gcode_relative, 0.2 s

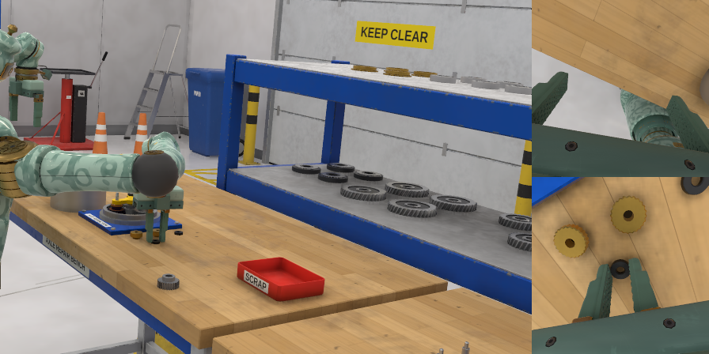R 440 -326 16, 0 0 -100, 89 -45 0, 20. L 510 338 198, 0 1 -100, 0 -100 -1, 110. Base. Camera -782 -1636 537, 76 62 -19, 64 -76 9

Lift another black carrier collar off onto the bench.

T1 G91 G1 X-0.1 Y-0.1 Z-0.6 A0.0 B0.0 C0.0 S0.4
